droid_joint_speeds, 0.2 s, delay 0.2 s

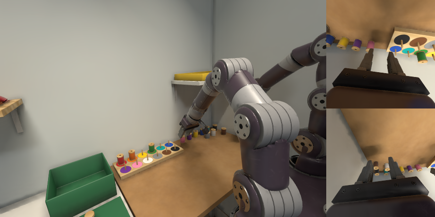R joints 17 -10 5 131 10 34 -26, 361 -260 935, 35 -1 -94, -1 100 -1, 44. L joints -26 8 32 88 -34 24 50, 530 13 892, 55 -2 -83, 6 100 1, 41. Torso joints 539. Base. Camera -58 519 1246, 81 -52 -25, -55 -83 -7

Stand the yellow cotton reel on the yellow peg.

[0.00, 0.00, 0.00, 0.00, 0.00, 0.00, 0.00, 0.53, -0.34, 0.34, -0.03, -0.40, -0.11, 0.24, 0.35, 0.56, 0.000, 0.000, 0.000, 0.00]
